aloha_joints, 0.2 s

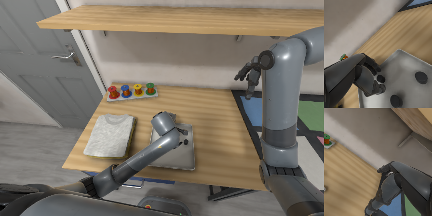R joints 34 25 -1 122 24 -115 23, 556 -252 1092, 0 0 -100, 100 0 0, 96, tips 17 -13 122, 29 106 123, 6 107 125, -18 107 121. L joints 9 13 -46 115 -10 -84 45, 483 20 835, 0 -1 -100, -100 9 0, 38, tips 16 -20 124, 26 -74 125, 6 -74 125, -13 -40 67. Torso joints 648. Base. Head 9 49. Camera 127 12 1400, 65 10 -75, 15 -99 0
[0.156, 0.235, -0.795, 2.000, -0.179, -1.463, 0.790, 0.40, 0.016, -0.020, 0.124, 0.026, -0.074, 0.125, 0.006, -0.074, 0.125, -0.013, -0.040, 0.067, 0.593, 0.436, -0.014, 2.132, 0.415, -2.014, 0.395, 1.00, 0.017, -0.013, 0.122, 0.029, 0.106, 0.123, 0.006, 0.107, 0.125, -0.018, 0.107, 0.121, 0.648, 0.000, 0.000, 0.000, 0.150, 0.851]

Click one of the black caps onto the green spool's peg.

[0.148, 0.238, -0.799, 1.986, -0.184, -1.441, 0.796, 0.40, 0.016, -0.020, 0.124, 0.026, -0.074, 0.125, 0.006, -0.075, 0.125, -0.013, -0.040, 0.067, 0.593, 0.436, -0.013, 2.132, 0.415, -2.014, 0.395, 1.00, 0.017, -0.013, 0.122, 0.029, 0.106, 0.124, 0.006, 0.107, 0.125, -0.018, 0.107, 0.121, 0.648, 0.000, 0.000, 0.000, 0.153, 0.851]
